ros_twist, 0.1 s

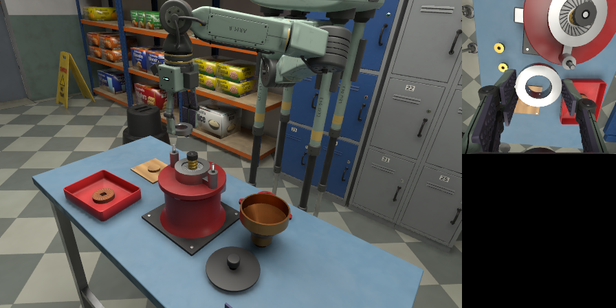R 713 9 226, 0 0 -100, 100 9 0, 56. Camera 1177 531 512, -70 -54 -47, -63 78 5

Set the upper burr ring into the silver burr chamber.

twist: {linear: {x: 0.093, y: 0.183, z: 0.001}, angular: {x: 0.03, y: -0.02, z: -0.22}}
gripper: {position: 0.047}
